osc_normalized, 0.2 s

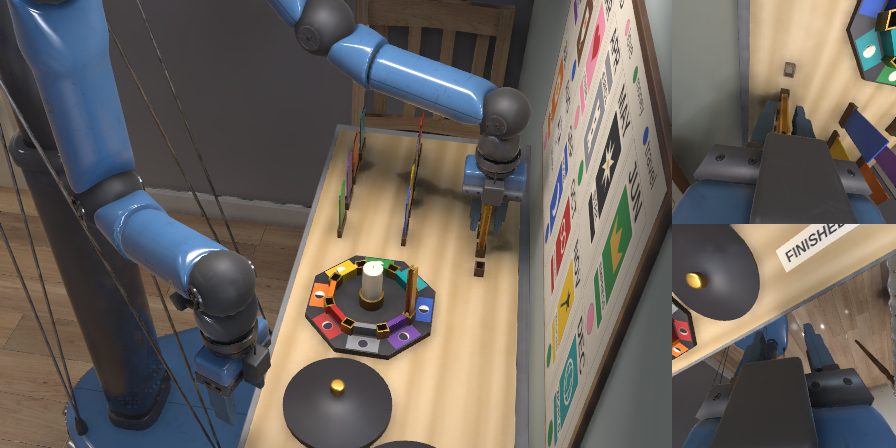R 309 -410 115, 0 0 -100, -34 -94 0, 54. L 618 12 91, 0 0 -100, -100 1 0, 28. Base. Camera 544 -963 989, -13 71 -69, 98 18 0

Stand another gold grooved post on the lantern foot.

[0.000, 0.000, 0.000, 0.000, 0.000, 0.000, -0.15, -0.002, -0.001, -0.002, 0.000, 0.000, 0.000, 0.99, 0.000, 0.000, 0.000]
